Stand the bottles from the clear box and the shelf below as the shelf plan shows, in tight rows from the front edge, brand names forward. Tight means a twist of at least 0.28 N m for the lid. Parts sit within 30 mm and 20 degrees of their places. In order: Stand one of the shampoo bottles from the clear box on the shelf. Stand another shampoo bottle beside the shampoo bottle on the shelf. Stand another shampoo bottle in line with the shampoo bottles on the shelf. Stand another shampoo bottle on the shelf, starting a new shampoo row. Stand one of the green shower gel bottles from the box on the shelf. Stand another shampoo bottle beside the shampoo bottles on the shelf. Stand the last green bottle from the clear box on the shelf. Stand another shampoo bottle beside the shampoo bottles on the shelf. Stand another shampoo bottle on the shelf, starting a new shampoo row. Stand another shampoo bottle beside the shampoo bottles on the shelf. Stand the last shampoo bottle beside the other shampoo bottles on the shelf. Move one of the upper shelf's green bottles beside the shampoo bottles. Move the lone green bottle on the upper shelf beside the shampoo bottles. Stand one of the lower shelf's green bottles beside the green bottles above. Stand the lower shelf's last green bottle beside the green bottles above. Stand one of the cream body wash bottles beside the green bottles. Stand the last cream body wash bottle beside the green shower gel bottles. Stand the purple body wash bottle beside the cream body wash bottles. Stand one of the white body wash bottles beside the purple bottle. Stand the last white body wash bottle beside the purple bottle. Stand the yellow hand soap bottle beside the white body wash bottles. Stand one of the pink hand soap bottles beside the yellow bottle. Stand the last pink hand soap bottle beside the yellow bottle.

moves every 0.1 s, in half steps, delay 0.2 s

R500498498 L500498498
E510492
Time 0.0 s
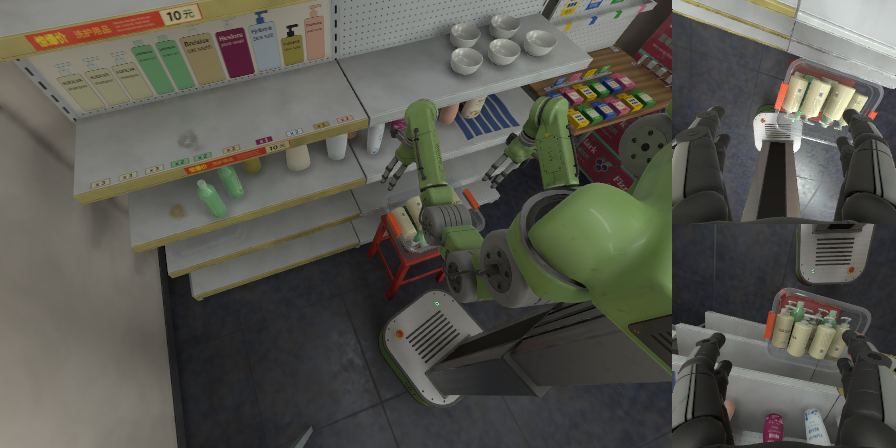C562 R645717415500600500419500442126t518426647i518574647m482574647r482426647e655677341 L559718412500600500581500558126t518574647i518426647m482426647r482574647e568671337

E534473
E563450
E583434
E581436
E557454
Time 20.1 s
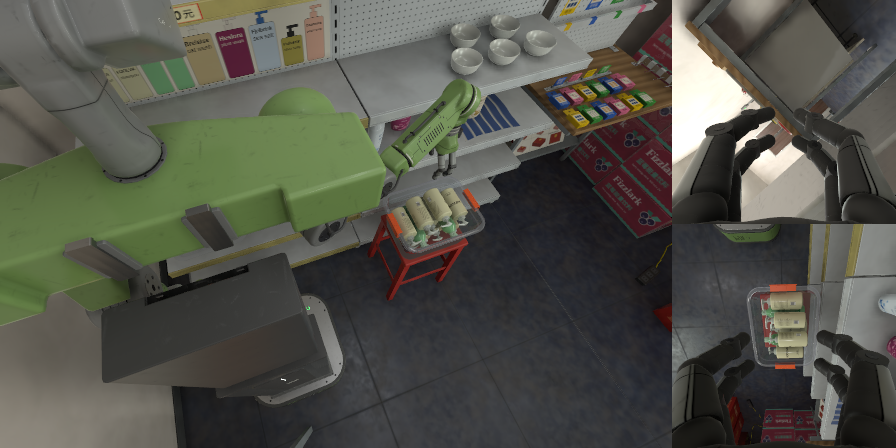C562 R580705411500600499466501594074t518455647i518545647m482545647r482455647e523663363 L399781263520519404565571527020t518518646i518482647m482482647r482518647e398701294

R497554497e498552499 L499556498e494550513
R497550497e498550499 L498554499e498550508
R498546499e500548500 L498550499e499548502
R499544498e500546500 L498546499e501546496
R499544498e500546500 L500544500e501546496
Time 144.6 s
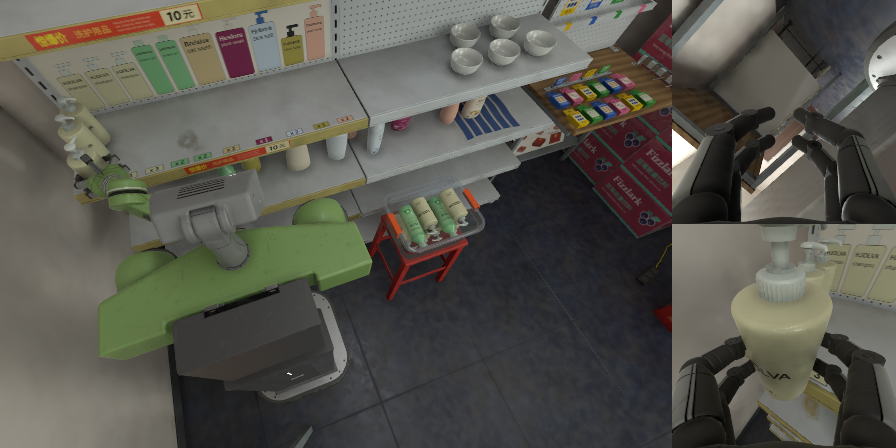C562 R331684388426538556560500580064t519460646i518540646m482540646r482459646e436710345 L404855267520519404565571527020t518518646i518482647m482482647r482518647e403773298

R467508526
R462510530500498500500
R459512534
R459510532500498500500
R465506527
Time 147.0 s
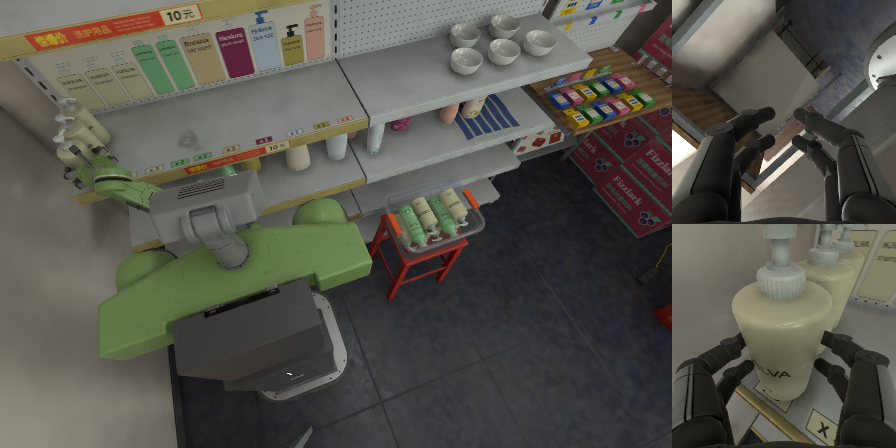C562 R314692402426538555559500580075t519454646i518545647m482545646r482454646e426704352 L404855267520519404565571527020t518518646i518482647m482482647r482518647e403773298

R516496488
R532494476
R548494464
R563492456
R580486455501502498500
R595476468503504497500
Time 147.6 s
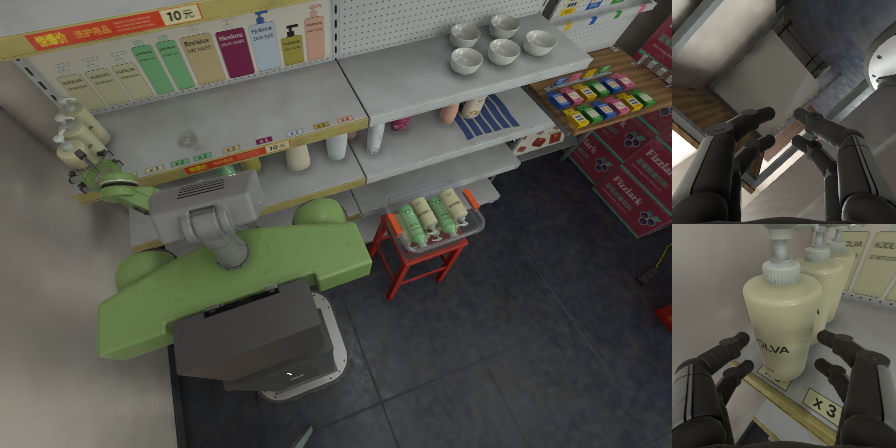C562 R322691395426538555559500580075t519454646i518545647m482545646r482454646e432710349 L404855267520519404565571527020t518518646i518482647m482482647r482518647e403773298

R594462515506510495500
R584450567509516492500
R578446596511520491500
R580448603512520489500
R585450600512520487500e505480539
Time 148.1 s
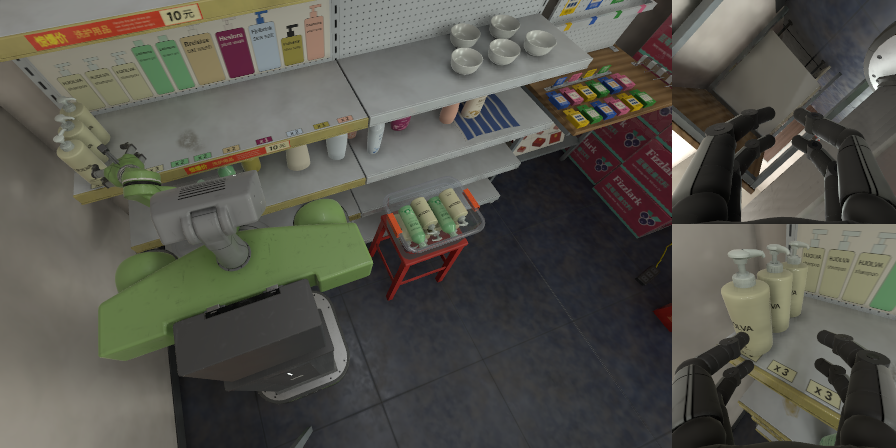C562 R345681403433538564567492574075t519454646i518545647m482545646r482454646e441711350 L404855267520519404565571527020t518518646i518482647m482482647r482518647e403773298

R590454596512518487500e505484539
R593460593511518484500e509484538
R598462592511520483500
R601466587510520482500
R605468583510520482500
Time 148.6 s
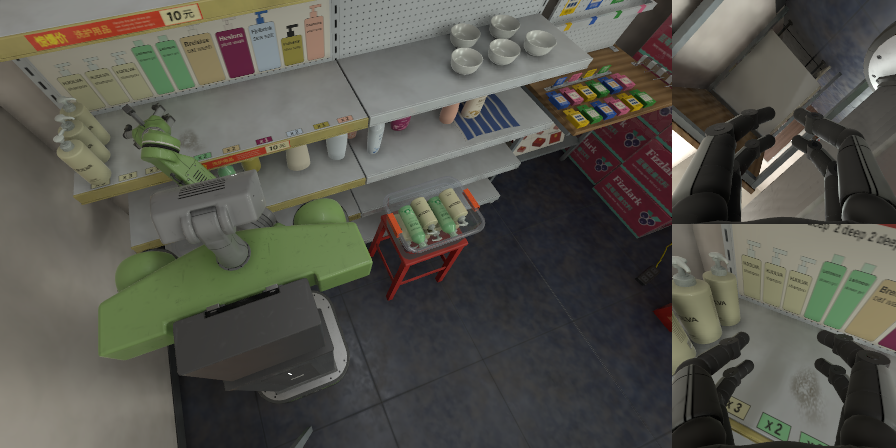C562 R368670429450538578576475561075t519454646i518545647m482545646r482454646e444706360 L404855267520519404565571527020t518518646i518482647m482482647r482518647e403773298

R608472580508518479500
R611476577507518477500
R616478574505518476500
R617482570506518475500
R620484565504518474500
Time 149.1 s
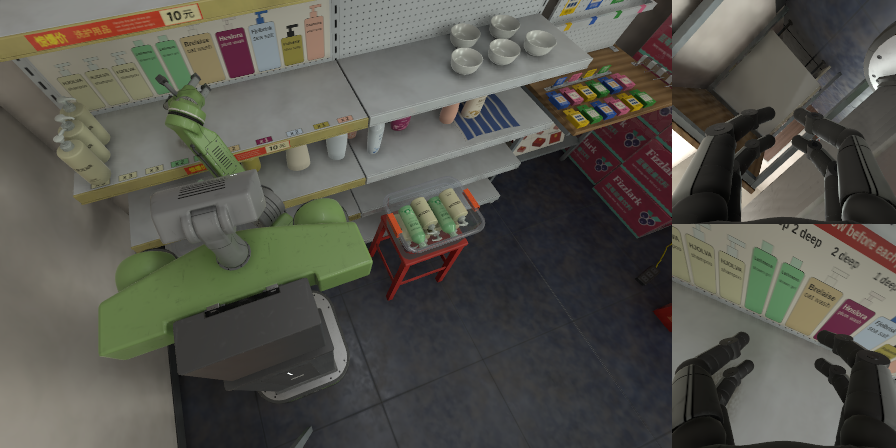C562 R397664451470540587577457546075t519454646i518545647m482545646r482454646e450702370 L404855267520519404565571527020t518518646i518482647m482482647r482518647e403773298

R622486561502518473500
R625490558500516473500
R626494554498516470500
R627496549497516470500
R629498545496514472500
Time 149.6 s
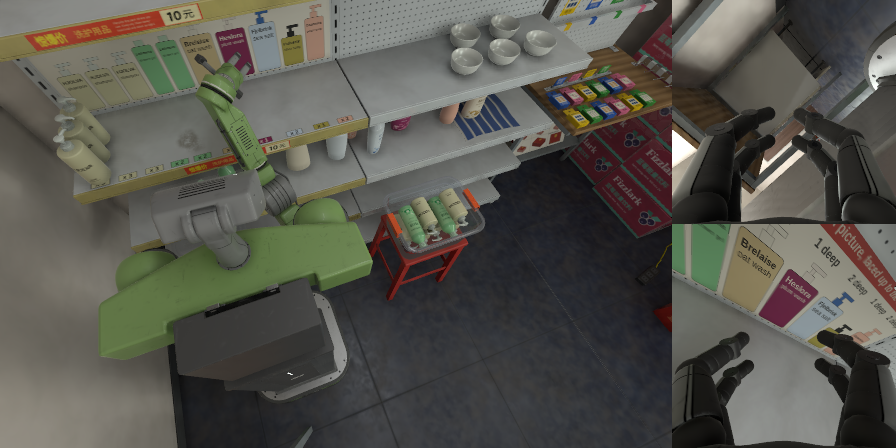C562 R429661467494544590570438535075t519454646i518545647m482545646r482454646e459698379 L404855267520519404565571527020t518518646i518482647m482482647r482518647e403773298

R630500541494514471500
R633502538492514471500
R632504533490512470500
R626506527489510474500
R581504516491508483500
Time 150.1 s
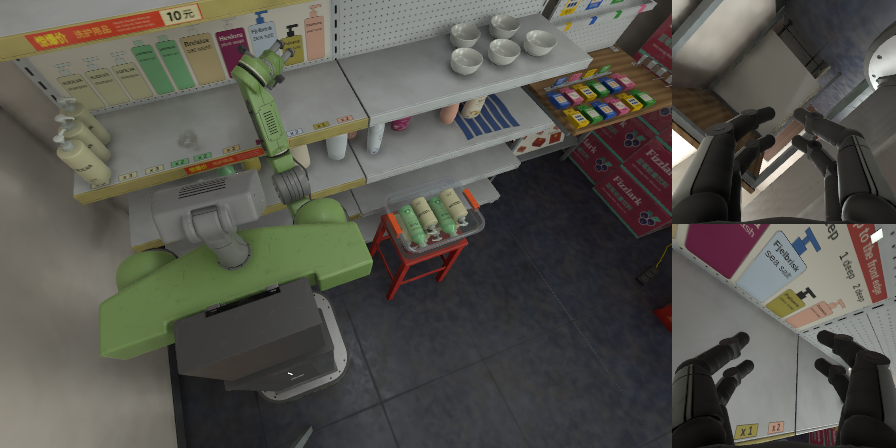C562 R464662478516548586555423533075t519454646i518545647m482545646r482454646e471696386 L404855267520519404565571527020t518518646i518482647m482482647r482518647e403773298

R530502503
R501498496
hold
Re488522528
hold
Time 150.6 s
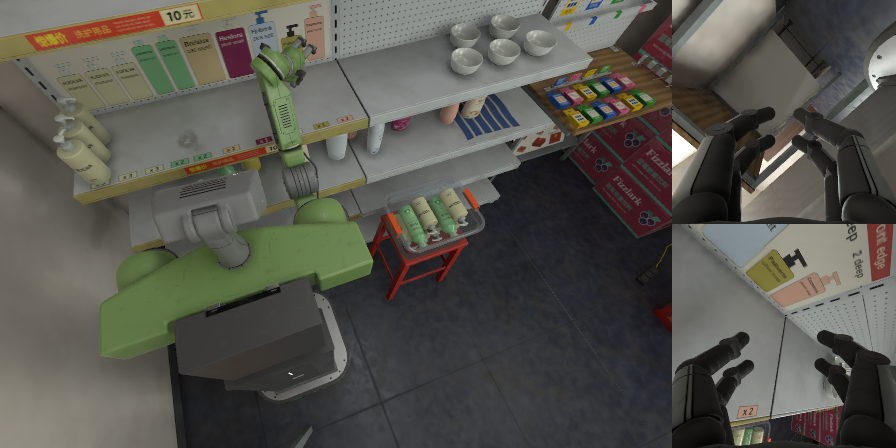C562 R475663480523550583550421534075t519454646i518545647m482545646r482454646e475695388 L404855267520519404565571527020t518518646i518482647m482482647r482518647e403773298

R530502503497502495500t500495500i500506500m500506500r500495500e507508517
R582508512490506484500t500490500i500511500m500511500r500489500e528506525
R623512516486508477500t500485500i500516500m500516500r500484500e546502526
R638514514482508476500t500482500i500517500m500517500r500483500e556498521
R638518508480506477500t500483500i500518500m500518500r500482500
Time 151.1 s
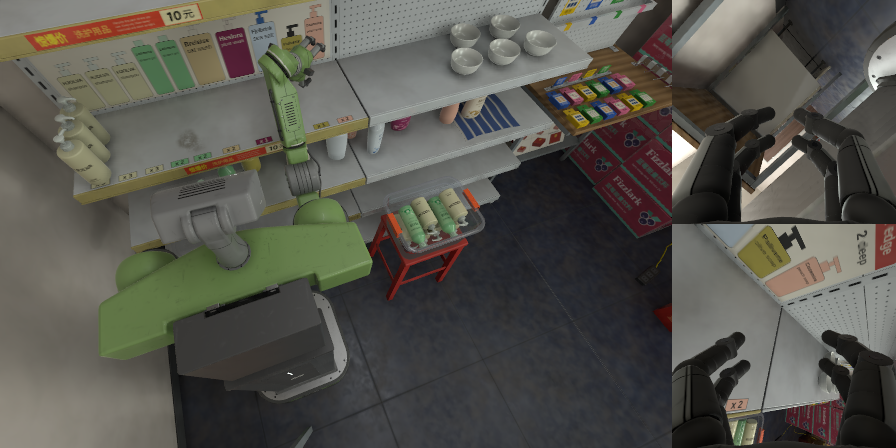C562 R489664483531553579544418537096t519444647i518556647m482556647r482444646e480696393 L404855267520519404565571527020t518518646i518482647m482482647r482518647e403773298

R637520503480506477500t499485498i500517497m500518497r500483497
R634522498479506479500t499488497i500513496m500513496r500487496
R633526494479506481500t500491496
R633528488478504483500
R634530484479502485500t500499499i500502499
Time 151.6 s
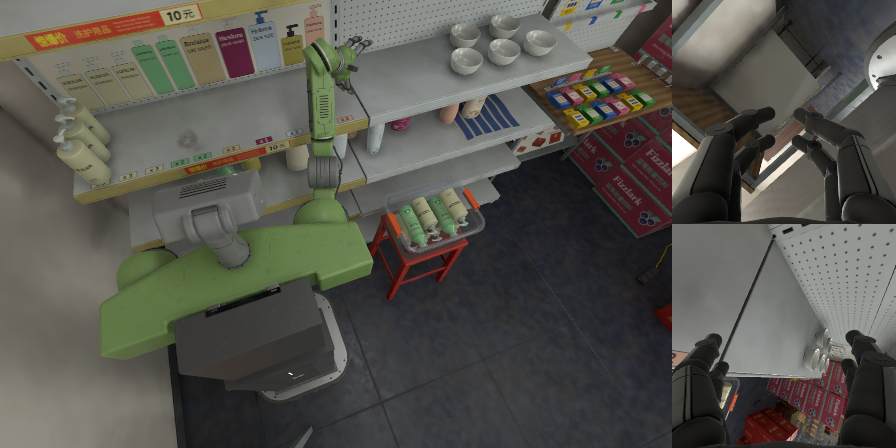C562 R525670484545560567530420551126t518420644i518579644m482579644r482421643e495695397 L404855267520519404565571527020t518518646i518482647m482482647r482518647e403773298

R631532481479502487500
R628534476478500489500r500499500
R626538471479500492500
R627542467479500492500
R624544462479498494500
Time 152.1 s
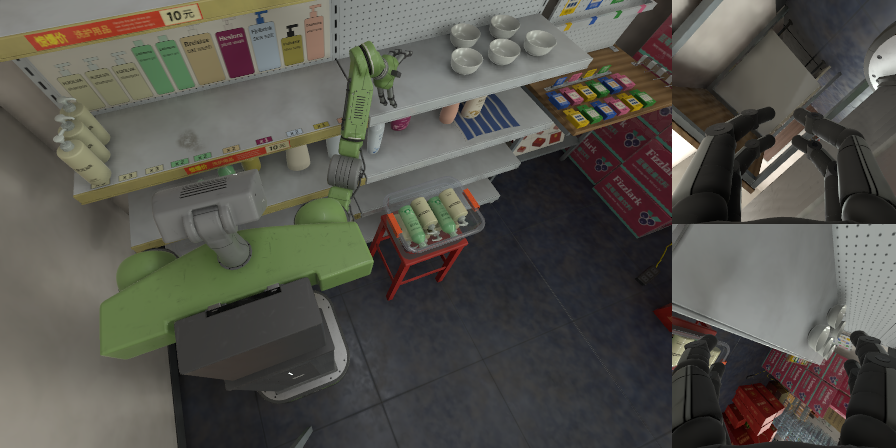C562 R560680478552567554523429566126t518419643i518581643m482580643r482419643e512696396 L404855267520519404565571527020t518518646i518482647m482482647r482518647e403773298

R621548459480496496500
R616552455482494497500e562520487
R612558452482494497500
R609562449482494499500
R605568448482492499500
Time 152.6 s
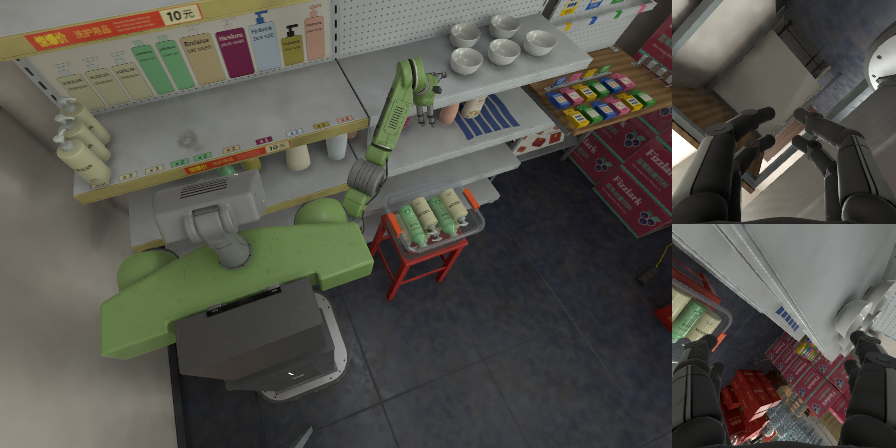C562 R592694468552573543517441579126t518419643i518581643m482580643r482419643e528700392 L404855267520519404565571527020t518518646i518482647m482482647r482518647e403773298

R598576446484490499500
R590586443483488501500
R581594445481484501500
R570602446479482500500
R557610448477480499500
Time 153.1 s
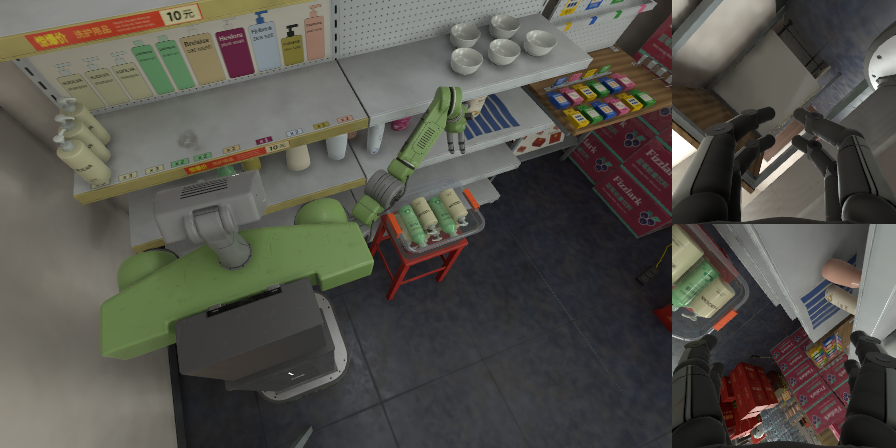C562 R617716454548580535508456589126t518419643i518581643m482581643r482419643e541707386 L404855267520519404565571527020t518518646i518482647m482482647r482518647e403773298

R544618451475478501500
R531620453475476501500
R516626455472472502500
R505628456470470502500
R494628457470470503500
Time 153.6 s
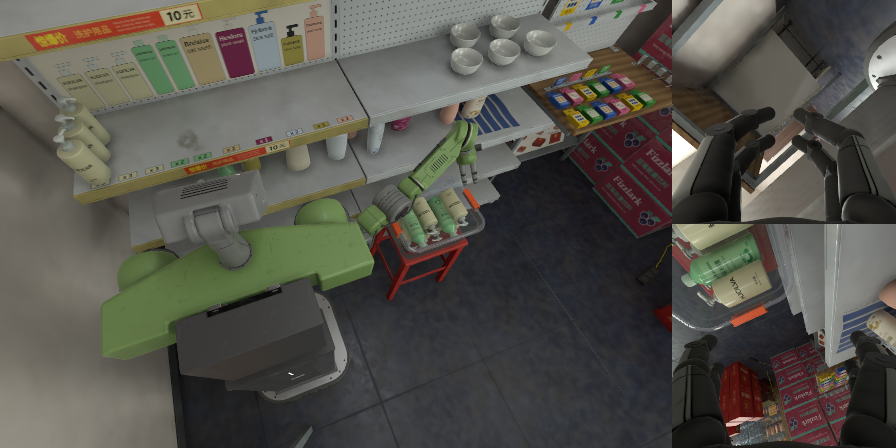C562 R628748441540588526489477597126t518419643i518581643m482581643r482419643e546719380 L404855267520519404565571527020t518518646i518482647m482482647r482518647e403773298

R487618461474470505500
R483600466476474503500
R487566475482482503500
R491528489
hold
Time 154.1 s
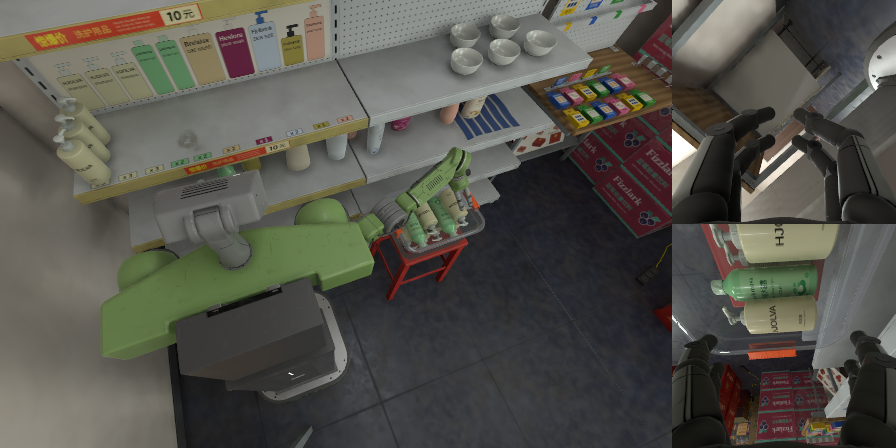C562 R625776432532594514466498594126t518419643i518581643m482581643r482419643e545730377 L404855267520519404565571527020t518518646i518482647m482482647r482518647e403773298

R498498499500500500500
hold
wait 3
R494496498
hold
hold
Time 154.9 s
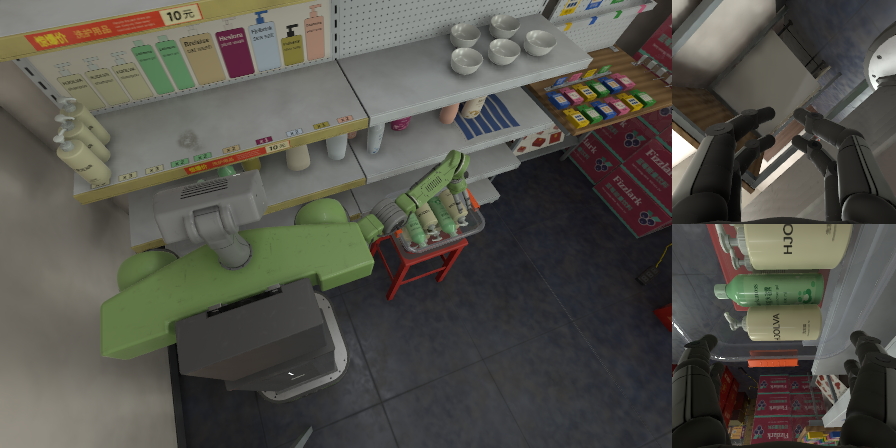C562 R625777431532594513465499594126t518419643i518581643m482581643r482419643e544730377 L404855267520519404565571527020t518518646i518482647m482482647r482518647e403773298

hold
R506520500502500501500
R512544502502498501500
R516560503502498501500
R516560503
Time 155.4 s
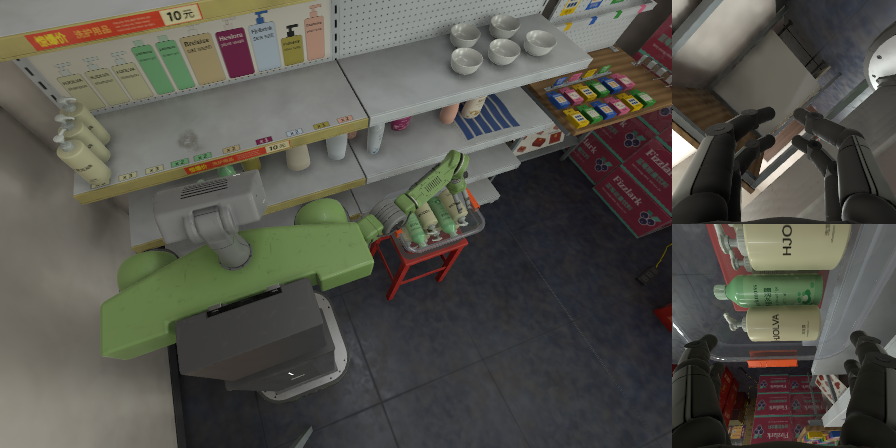C562 R625780432531594514465498594126t518419643i518581643m482581643r482419643e545731377 L404855267520519404565571527020t518518646i518482647m482482647r482518647e403773298

R516552503
R513542504
R511532505
R508528502
R506520502
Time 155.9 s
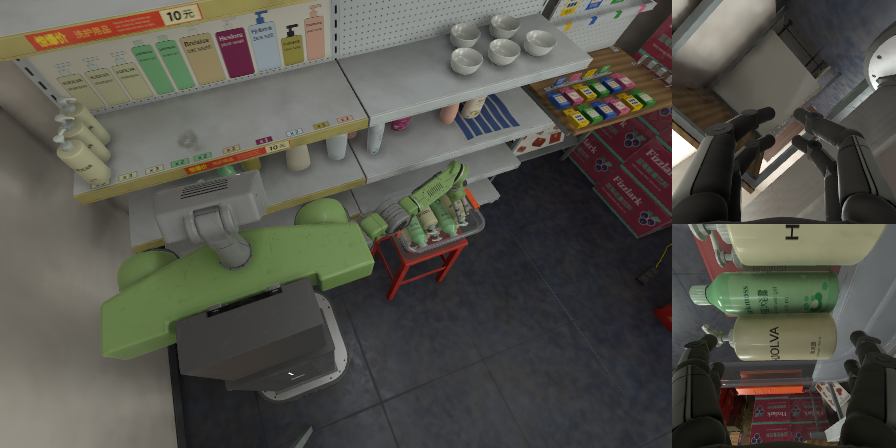C562 R630794433531594514464498593126t518419643i518581643m482581643r482419643e548733379 L404855267520519404565571527020t518518646i518482647m482482647r482518647e403773298

R504514501
R502506501
hold
hold
hold
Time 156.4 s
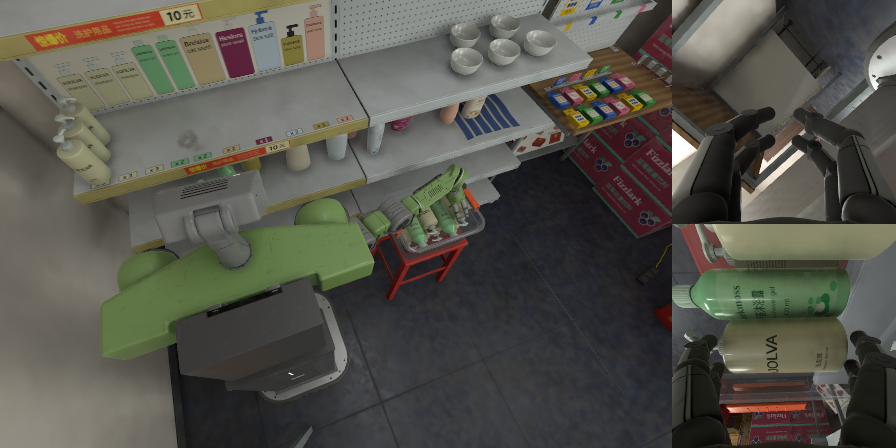C562 R631799434531594514464497593126t518419643i518581643m482581643r482419643e550732379 L404855267520519404565571527020t518518646i518482647m482482647r482518647e403773298

Rt500506503i500494503m500495503r500506503
hold
Ri500494503m500495503r500506503
Rt500502501i500499500m500495502r500505502
Rt500501500i500495502m500494502r500505502
Rt500508502i500483505m500483505r500517505
Rt500516505i500471507m500472507r500529507
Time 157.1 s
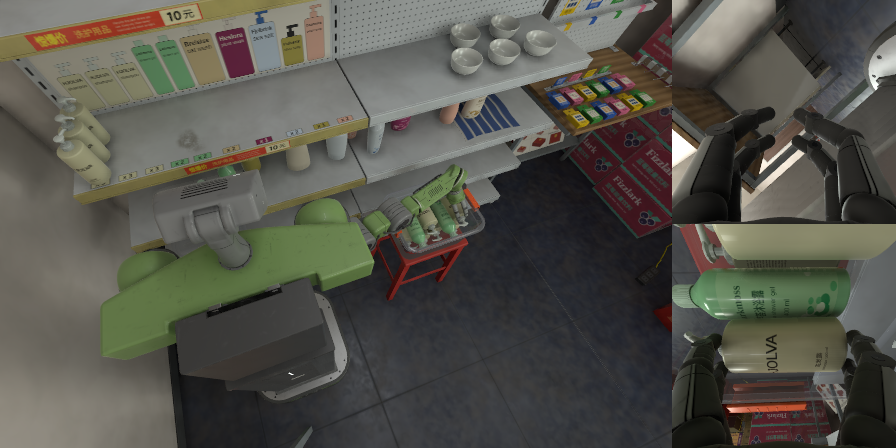C562 R631799434531594515464497593126t518424645i518577645m482576645r482424645e550732379 L404855267520519404565571527020t518518646i518482647m482482647r482518647e403773298

Rt500518505i500469507m500470507r500532507
Rt500518505i500471506
Ri500472506
hold
hold
R496484499
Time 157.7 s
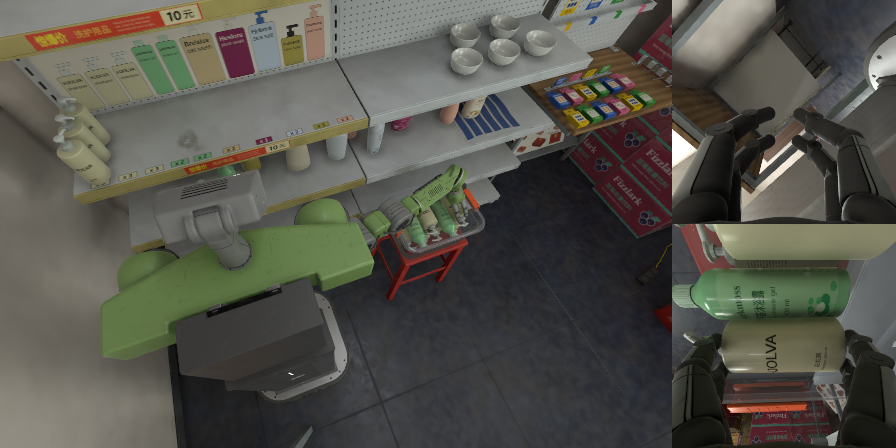C562 R631799434531594514464498593126t518425646i518573646m482573646r482425646e550732379 L404855267520519404565571527020t518518646i518482647m482482647r482518647e403773298

R494470498
R485454494499500504500
R474446490497500510500
R458460481492502521500
R444474477489502530500e509474505
